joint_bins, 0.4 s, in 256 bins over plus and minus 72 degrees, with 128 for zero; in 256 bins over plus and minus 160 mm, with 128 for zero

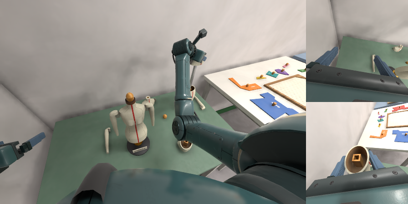R joints 45 -2 17 87 126 76 35, 598 -472 1125, 41 -79 -44, -90 -43 -6, 63. L joints -9 31 13 136 -149 71 10, 442 314 1027, 82 -8 -57, -9 -100 1, 110. Torso joints 471. Base. Head -21 45. Camera 105 -29 1401, 66 -25 -71, -36 -93 0

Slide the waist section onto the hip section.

126 128 128 128 128 126 129 126 128 128 128 128 128 128 128 255 128 128 128 128 128 128
